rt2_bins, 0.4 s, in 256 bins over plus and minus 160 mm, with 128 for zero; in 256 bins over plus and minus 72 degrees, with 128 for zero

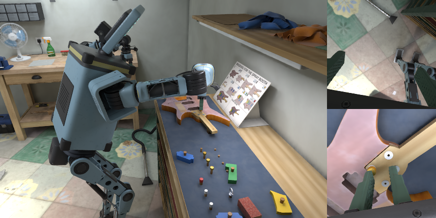R 564 -208 96, 1 0 -100, -65 -76 0, 25. L 375 415 190, 1 0 -100, -2 -100 0, 110. Base. Camera -233 -1136 711, 45 77 -46, 86 -51 -2

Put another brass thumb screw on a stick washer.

0 88 74 132 127 128 167 198 128 128 128 128 128 128 0 128 128 128
